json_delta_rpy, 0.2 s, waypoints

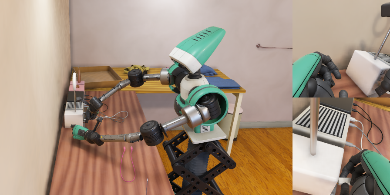R 631 -279 29, 35 -4 -94, -16 -99 -1, 0, tips 11 39 103, 18 58 109, 7 45 63, -10 43 56, -22 42 51. L 656 -152 51, -2 -90 -44, -95 16 -27, 12, tips 17 -28 107, 18 -66 108, 6 -43 74, -10 -41 66, -22 -39 59. Base. Camera 608 1370 893, -20 -90 -38, -98 18 7

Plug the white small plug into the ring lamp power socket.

{"right": {"position": {"x": -15.7, "y": -0.5, "z": -2.6}, "rotation": {"roll": -0.1, "pitch": 0.2, "yaw": -0.7}, "thumb": {"thumb_x": 7.0, "thumb_y": 9.0, "thumb_z": -3.0}, "index": {"index_x": 2.0, "index_y": -13.0, "index_z": -8.0}, "middle": {"middle_x": 0.0, "middle_y": 0.0, "middle_z": -0.5}, "ring": {"ring_x": -0.3, "ring_y": 0.3, "ring_z": -0.4}, "little": {"little_x": 0.3, "little_y": 0.6, "little_z": -0.6}}, "left": {"position": {"x": -0.5, "y": 0.0, "z": 0.5}, "thumb": {"thumb_x": 0.0, "thumb_y": 0.2, "thumb_z": 0.3}, "index": {"index_x": 0.0, "index_y": 0.0, "index_z": -0.1}, "middle": {"middle_x": -0.2, "middle_y": -0.3, "middle_z": -0.4}, "ring": {"ring_x": -0.1, "ring_y": -0.1, "ring_z": -0.1}, "little": {"little_x": 0.6, "little_y": -0.4, "little_z": -1.8}}, "base": {"forward": 0.2, "left": 0.0, "turn_left": 0.0}}
